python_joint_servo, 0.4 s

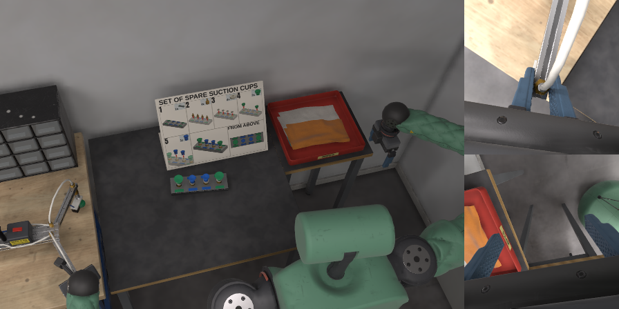R joints 107 82 -109 128 -89 87 -44, 557 -443 1071, 0 0 -100, -100 0 0, 110. L joints 116 134 -113 140 59 -74 32, 359 663 1029, 49 20 -85, 39 -92 0, 20. Torso joints 736. Base. Camera -329 409 2602, 54 -18 -82, -26 -96 4
right.servo_j([1.873, 1.432, -1.904, 2.236, -1.561, 1.519, -0.773])
right.gripper.move(0.110)
left.servo_j([2.020, 2.334, -1.970, 2.443, 1.037, -1.283, 0.563])
left.gripper.move(0.020)
torso.move(0.736)
base.move(0.000, 0.000, 0.000)

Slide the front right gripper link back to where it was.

left.servo_j([2.026, 2.319, -1.980, 2.458, 0.993, -1.313, 0.646])
left.gripper.move(0.000)
